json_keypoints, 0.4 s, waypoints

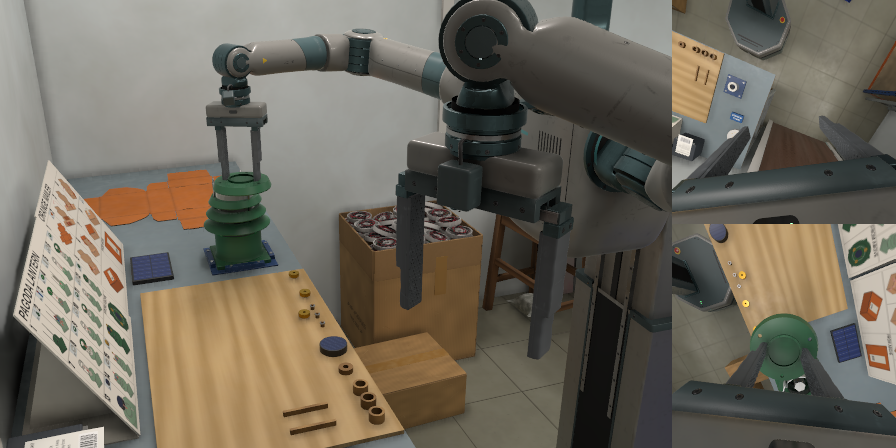R 562 -538 275, 0 1 -100, 90 -43 -1, 63. L 478 477 438, 0 0 -100, -54 84 0, 128. Base. Camera 748 1001 770, -24 -90 -38, -96 27 -2
{"right": {"points": [561.9, -539.0, 395.2, 524.2, -519.8, 275.5, 599.4, -555.4, 275.0]}, "left": {"points": [477.3, 476.8, 558.4, 437.5, 538.8, 438.2, 518.2, 414.7, 438.7]}, "base": [0.0, 0.0, 0.000]}

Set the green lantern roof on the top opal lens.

{"right": {"points": [565.0, -681.2, 391.0, 533.8, -661.9, 271.0, 596.1, -700.4, 271.0]}, "left": {"points": [477.5, 476.7, 558.2, 437.7, 538.6, 437.9, 518.3, 414.5, 438.5]}}
